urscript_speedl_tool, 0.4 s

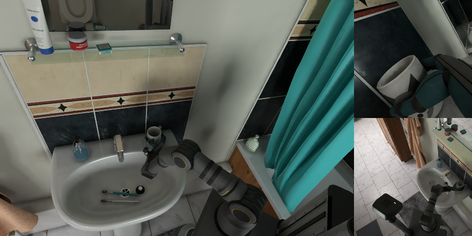R -2 955 762, -46 12 88, 88 0 47, 70, tips 15 -2 104, 19 81 105, 4 81 105. Camera 1833, 9 72 69, 99 -13 0

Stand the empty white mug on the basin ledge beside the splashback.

speedl(in_tool([0.000, 0.001, -0.028, 0.00, 0.00, 0.00]), a=5)
rq_move(0)
set_thumb([-0.004, -0.020, -0.003])
set_index([-0.002, 0.020, -0.003])
set_middle([-0.002, 0.019, 0.000])
